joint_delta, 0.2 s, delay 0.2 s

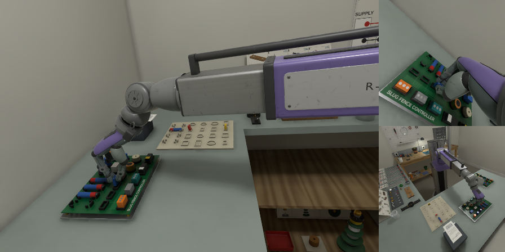R joints 0 86 140 12 -50 -20, 774 50 52, 1 1 -100, 96 26 1, 3, tips 15 38 121, 23 56 121, 6 55 123, -8 29 64, -17 31 56. Torso joints 649. Base. Camera 380 432 376, 37 -85 -38, -93 -36 -10

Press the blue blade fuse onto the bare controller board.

R501491501508507495497t501516493i499493498m500492496r500500498l501500502 B500500500
